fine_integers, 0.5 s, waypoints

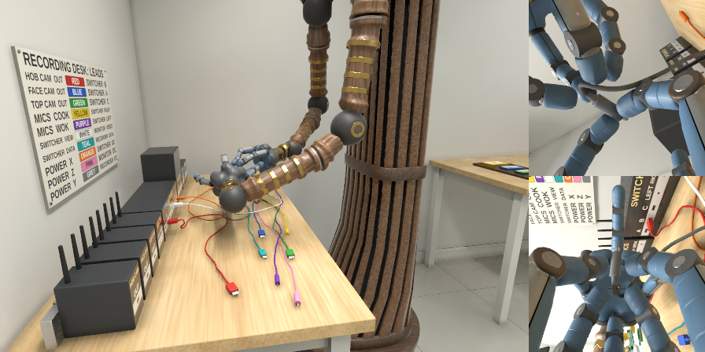R 464 13 171, 86 50 -13, -43 56 -71, 32, tips 0 -26 179, 25 0 179, -1 26 179, -25 0 179. L 508 21 166, 2 -100 7, -14 -7 -99, 6, tips 0 14 162, 128 0 172, -2 -13 161, -116 0 177. Base. Camera 535 1170 436, -14 -96 -25, -99 15 -3
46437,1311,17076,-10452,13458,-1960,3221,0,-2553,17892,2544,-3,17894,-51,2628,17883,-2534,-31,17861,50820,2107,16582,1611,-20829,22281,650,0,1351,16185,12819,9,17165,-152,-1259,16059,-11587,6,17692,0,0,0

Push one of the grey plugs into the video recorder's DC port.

48427,2424,16876,-10447,13481,-1981,3015,0,-2533,17884,2530,-3,17896,13,2487,17869,-2625,-15,17936,50779,2085,16505,1607,-20824,22282,0,0,805,15757,13033,-41,17054,-38,-561,15574,-11689,6,17697,39,9,1
